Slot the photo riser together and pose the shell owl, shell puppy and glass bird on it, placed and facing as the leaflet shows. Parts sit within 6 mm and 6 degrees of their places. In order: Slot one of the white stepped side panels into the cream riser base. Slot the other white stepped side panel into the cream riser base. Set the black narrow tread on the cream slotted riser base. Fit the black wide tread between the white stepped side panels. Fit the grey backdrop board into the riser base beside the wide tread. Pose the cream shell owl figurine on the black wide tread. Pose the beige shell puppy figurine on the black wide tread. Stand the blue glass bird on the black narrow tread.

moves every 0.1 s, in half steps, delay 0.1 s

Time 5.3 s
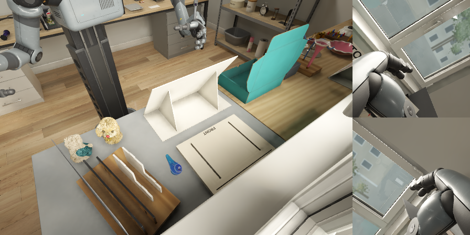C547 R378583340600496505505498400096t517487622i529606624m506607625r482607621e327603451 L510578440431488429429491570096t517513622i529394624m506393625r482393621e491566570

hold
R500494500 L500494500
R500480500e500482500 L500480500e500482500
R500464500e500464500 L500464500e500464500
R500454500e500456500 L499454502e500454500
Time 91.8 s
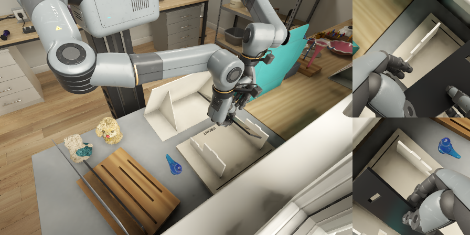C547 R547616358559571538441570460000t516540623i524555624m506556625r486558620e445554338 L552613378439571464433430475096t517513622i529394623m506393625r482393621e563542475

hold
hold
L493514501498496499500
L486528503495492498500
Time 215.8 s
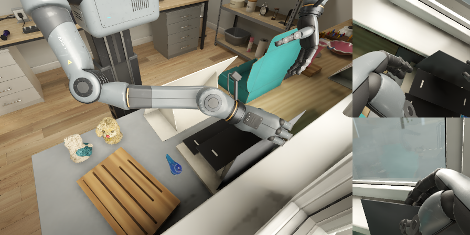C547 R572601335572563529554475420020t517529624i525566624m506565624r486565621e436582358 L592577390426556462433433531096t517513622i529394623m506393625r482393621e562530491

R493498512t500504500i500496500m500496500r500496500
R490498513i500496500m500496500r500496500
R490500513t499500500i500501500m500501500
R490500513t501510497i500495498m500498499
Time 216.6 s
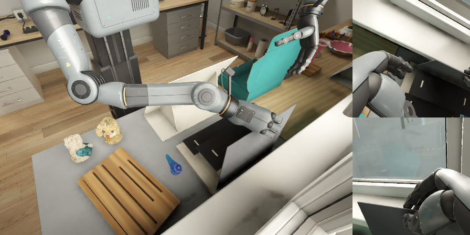C547 R569601340572563529554475420004t517538623i525558624m506559624r486559621e433585360 L592577390426556462433433531096t517513622i529394623m506393625r482393621e562530491

Rt502518492i499489496m500495498r500496500
R498498504t501509497i499492497m500499500
Rt501506498i500494498
Rt501503499i500496499m500500501
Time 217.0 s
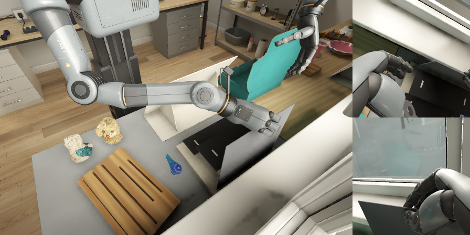C547 R568601341572563529554476420000t517543621i524557623m506556623r487556621e432586361 L592577390426556462433433531096t517513622i529394623m506393625r482393621e562530491

Rt500501500i500498499m500501500r500499500
Rt500498501i500499500
Rm500501500
Rt500501500i500499500m500500501
Rt500501499i500501500r500501500
Rt500500499m500501500r500502500
Rt500499500i500502500m500502500r500503500
Rt500499500
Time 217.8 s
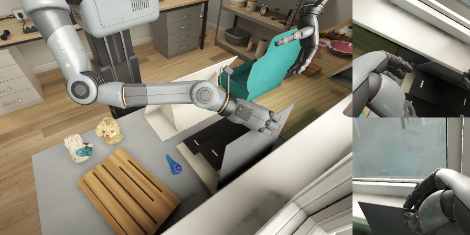C547 R568601341572563529554475420001t517540622i525559624m506557624r487555621e432586361 L592577390426556462433433531096t517513622i529394623m506393625r482393621e562530491

hold
Rt500496500m500502500r500504500
Rt500495501m500502500r500504500
Rt500494501i500501500
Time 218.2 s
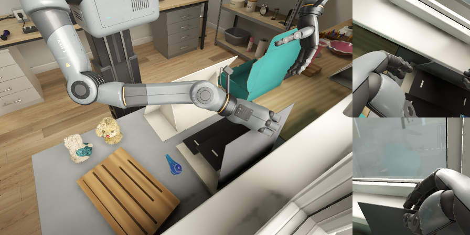C547 R568601341572563529554475420007t517537622i525560624m506560624r486560621e432586361 L592577390426556462433433531096t517513622i529394623m506393625r482393621e562530491

Rm500501500
Rt500497501i500501501
Rt500500501i500499501m500499501r500499500
Rt500503500i500499500m500499500
Rt501514496i499493498m500496499
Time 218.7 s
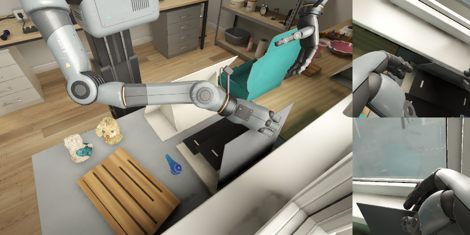C547 R568601341572563529554475420012t517533623i525561625m506561624r486561621e432586361 L592577390426556462433433531096t517513622i529394623m506393625r482393621e562530491

R501500498t499500500i500499500m500499500
R502500496
R502500495t499493502i500503501
R505500493t500497501i500501500m500501500
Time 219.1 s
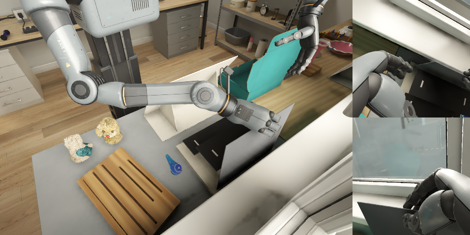C547 R568601341572563529554475420006t517536623i525559625m506559624r486560621e432585361 L592577390426556462433433531096t517513622i529394623m506393625r482393621e562530491

R506500492
R506498492
R507498490
R506500492
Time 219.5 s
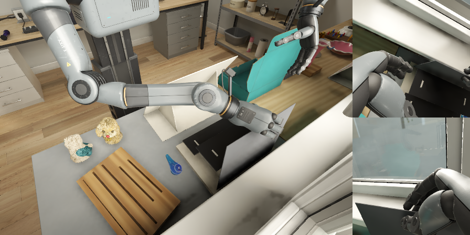C547 R570601339572563529554476420010t517533624i525560625m506560624r486560621e434584360 L592577390426556462433433531096t517513622i529394623m506393625r482393621e562530491

R503500493e504494491
R503500493e502494490
R502500495
R502500496
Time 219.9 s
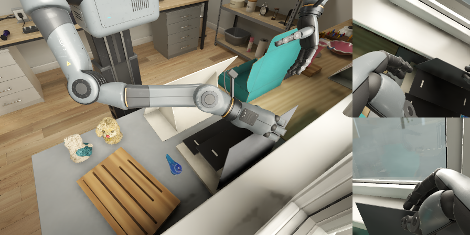C547 R571601337572563529554475420010t517533624i525560625m506560624r486560621e435583358 L592577390426556462433433531096t517513622i529394623m506393625r482393621e562530491

hold
R501498498
hold
R500500500
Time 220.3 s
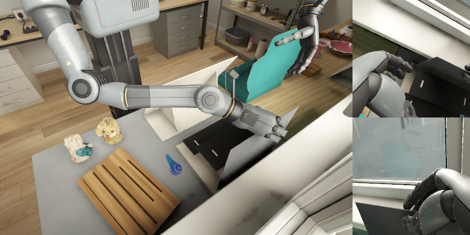C547 R571601337572563529554475420010t517533624i525560625m506560624r486560621e435583358 L592577390426556462433433531096t517513622i529394623m506393625r482393621e562530491

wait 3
R501500498
hold
R501498498
hold
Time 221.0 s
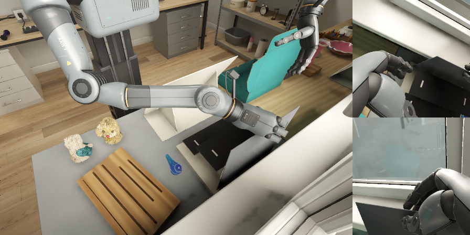C547 R571601336572563529554476420010t517533624i525560625m506560624r486560621e435583358 L592577390426556462433433531096t517513622i529394623m506393625r482393621e562530491

hold
hold
R501500498
hold
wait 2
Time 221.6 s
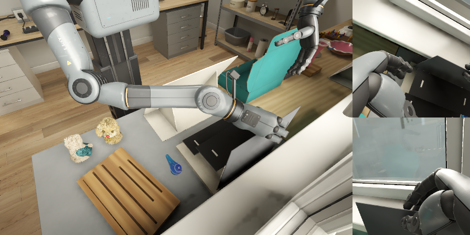C547 R571601336572563529554476420010t517533624i525560625m506560624r486560621e435583358 L592577390426556462433433531096t517513622i529394623m506393625r482393621e562530491

hold
hold
hold
hold
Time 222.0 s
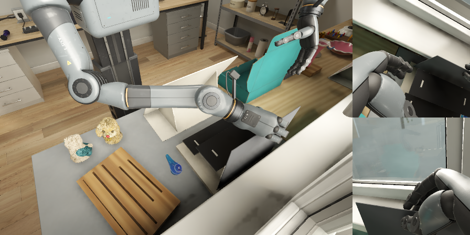C547 R571601336572563529554475420010t517533624i525560625m506560624r486560621e435583358 L592577390426556462433433531096t517513622i529394623m506393625r482393621e562530491

hold
hold
hold
R501500498
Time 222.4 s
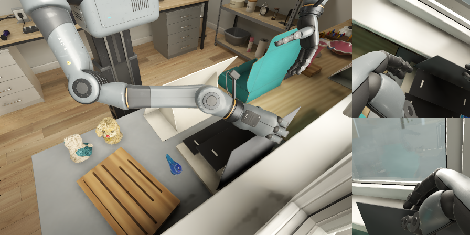C547 R571601336572563529554475420010t517533624i525560625m506560624r486560621e435583358 L592577390426556462433433531096t517513622i529394623m506393625r482393621e562530491

hold
hold
R501498498
hold
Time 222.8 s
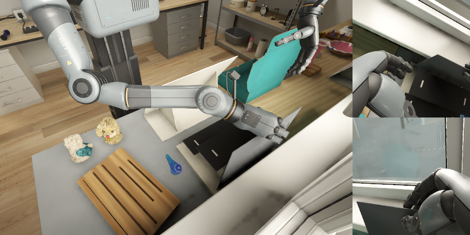C547 R572601336572563529554476420010t517533624i525560625m506560624r486560621e436582358 L592577390426556462433433531096t517513622i529394623m506393625r482393621e562530491

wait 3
R500500500
hold
R501500498
hold
hold
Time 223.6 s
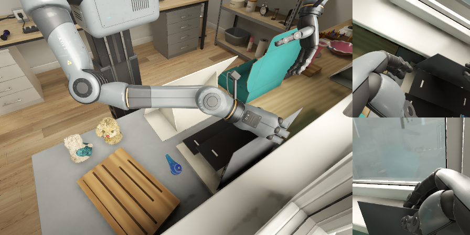C547 R572601335572563529554475420010t517533624i525560625m506560624r486560621e436582358 L592577390426556462433433531096t517513622i529394623m506393625r482393621e562530491

hold
Rt500495500i501505500m500505500r500505500
Rt500493500i501507500m500507500r499507500
hold
hold
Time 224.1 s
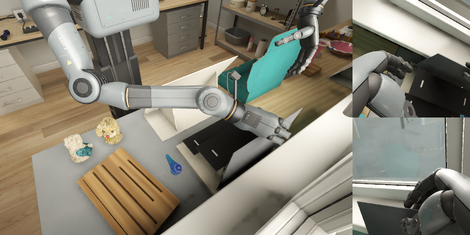C547 R572601335572563529554475420022t517528624i525566625m506566624r486566621e436582358 L592577390426556462433433531096t517513622i529394623m506393625r482393621e562530491

hold
hold
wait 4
R500478500
R500454500
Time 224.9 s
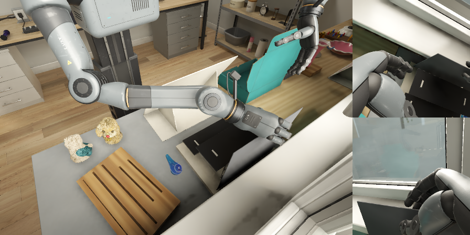C547 R572600335572563529554476420023t517527624i525567625m506567624r486567621e436582358 L592577390426556462433433531096t517513622i529394623m506393625r482393621e562530491

R496434500497498501500
R485428500496496500500
R456442500487488501500
R428466501477480503500e423472436
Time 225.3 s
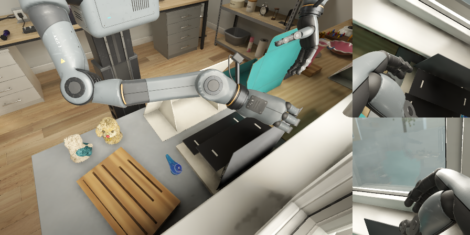C547 R570586336571564529556473422024t517527624i525567625m506567624r486567621e434579352 L592577390426556462433433531096t517513622i529394623m506393625r482393621e562530491

R413486504474474504500e409466434
R410498502475472502500e407462444
R411506503475472502500
R413510505475472502500
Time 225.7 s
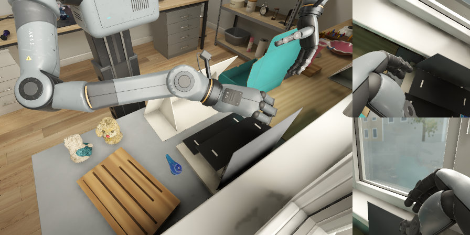C547 R551584336564571528570461440024t517527624i525567625m506567624r486567621e416573340 L592576390426556462433433531096t517513622i529394623m506393625r482393621e562530491

R413514505475472502500
R413514505473472501500
R411516505473472501500
R411518505475470502500
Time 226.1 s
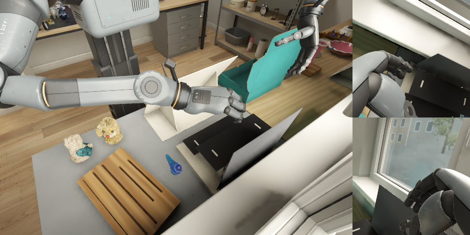C547 R529587338557579524581451468024t517527624i525567625m506567624r486567621e393558332 L592577390426556462433433531096t517513622i529394623m506393625r482393621e562530491

R411520505476470500500
R411520505476472500500
R408522506476472500500
R408520506474470500500
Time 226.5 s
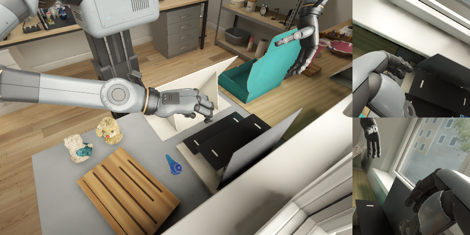C547 R510591339552583520585448495024t517527624i525567625m506567624r486567621e378543332 L592577390426556462433433531096t517513622i529394623m506393625r482393621e562530491

R407522507475470498500
R406524509475472498500
R404526510475472498500
R403524512476472496500
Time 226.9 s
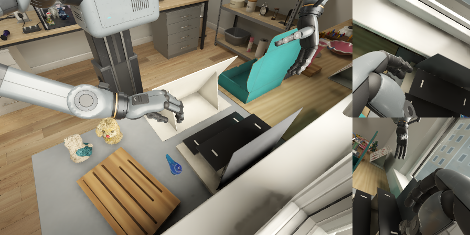C547 R492595341549586514583449519024t517527624i525567625m506567624r486567621e370534335 L592577390426556462433433531096t517513622i529394623m506393625r482393621e562530491

R403526512476472496500
R403528512474472495500
R400528513475472493500
R400528515475474493500
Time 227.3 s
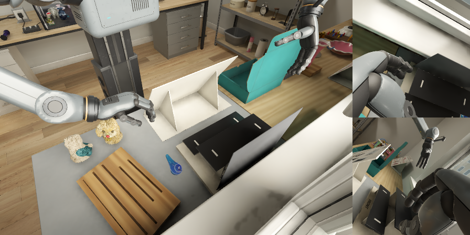C547 R469601344551586507574453549024t517527624i525567625m506567624r486567621e359520343 L592577390426556462433433531096t517513622i529394623m506393625r482393621e562530491

R400528515473474492500
R400530515473474492500
R399532517473476492500
R398532519471476492500
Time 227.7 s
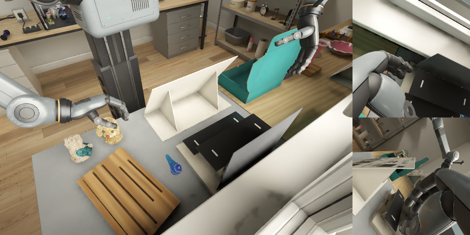C547 R447608347555583498560462570024t517527624i525567625m506567624r486567621e357508348 L592577390426556462433433531096t517513622i529394623m506393625r482393621e562530491

R398532519471476492500
R398534519471478492500
R396534518471478492500
R398534519471478492500
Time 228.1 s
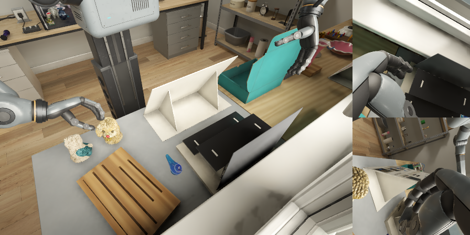C547 R428614351561579491547474584024t517527624i525567625m506567624r486567621e358502350 L592577390426556462433433531096t517513622i529394623m506393625r482393621e562530491

R400532519471480492500
R404532519473480492500
R412530516475482493500
R424528515476484494500
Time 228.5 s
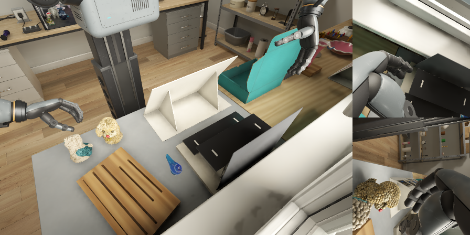C547 R407621355567572484532491594024t517527624i525567625m506567624r486567621e357500352 L592577390426556462433433531096t517513622i529394623m506393625r482393621e562530491

R435524513478486495500
R445520511482488496500
R463520505487492499500
R479520504492496499500
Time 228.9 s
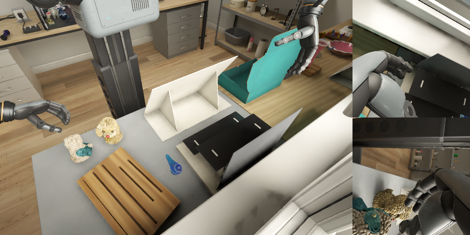C547 R394625358572567481522504597024t517527624i525567625m506567624r486567621e356502352 L592576390426556462433433531096t517513622i529394623m506393625r482393621e562530491

R491512500
R498504499
hold
hold
Ri500501500
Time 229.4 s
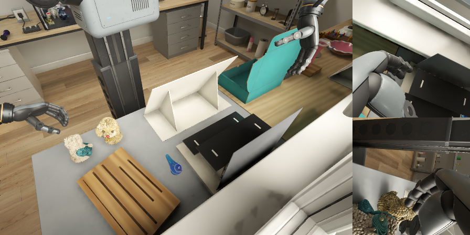C547 R392628358572566480521507597024t517527624i525567625m506567624r486567621e355504352 L592577390426556462433433531096t517513622i529394623m506393625r482393621e562530491

Rt500496501i501506502m500503501r500499500
Rt500484502i502518503m500513502r501488493
Rt500471500i503530500m500527502r502476476
Rt500467497i503530497m500532500r501474456
Rt500475496i502520496m500527498r500485458
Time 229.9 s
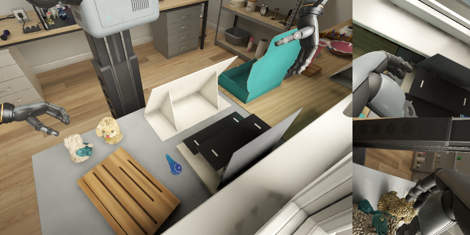C547 R392628358572566480521507597054t517512626i527585627m506580627r487554612e355504352 L592577390426556462433433531096t517513622i529394623m506393625r482393621e562530491

Ri501511497
Rr500501489
Ri500502500
Rr500501497
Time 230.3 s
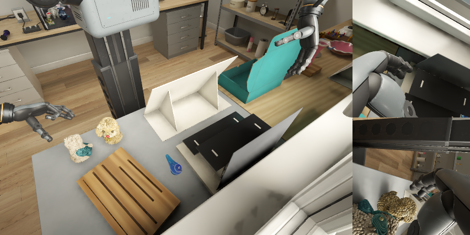C547 R392628358572566480521507597096t516488622i529606623m506606625r487539570e355504352 L592577390426556462433433531096t517513622i529394623m506393625r482393621e562530491

hold
hold
hold
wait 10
R508512492t500509502i500498501m500498500
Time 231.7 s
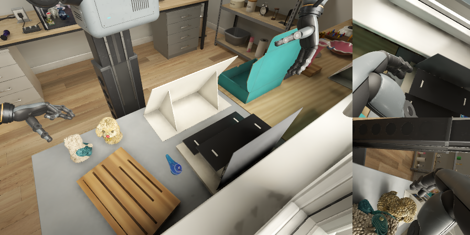C547 R392628358572566480521507597096t516487622i529606623m506607625r487540567e355504352 L592577390426556462433433531096t517513622i529394623m506393625r482393621e562530491

R514526484497502501500t500512502i499492501m500492500
R520536485i499489502m500488500
R522538485i499494500m500490500
R520536489500502500500t500502500i500496500m500495500
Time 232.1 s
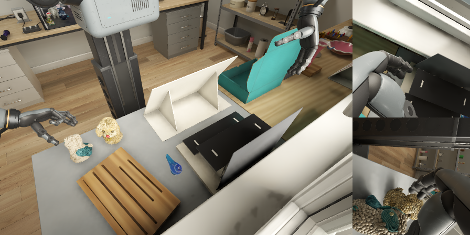C547 R396635354572566478522508597081t517499624i528596625m506596625r487540567e353511351 L592577390426556462433433531096t517513622i529394623m506393625r482393621e562530491

R518532493t500504500i500499500m500499500
R517526496t501515501i500493501m500494500r500500498
R512518499t500503500i500499500m500499500r500500499
R506510501t500496500r500500501
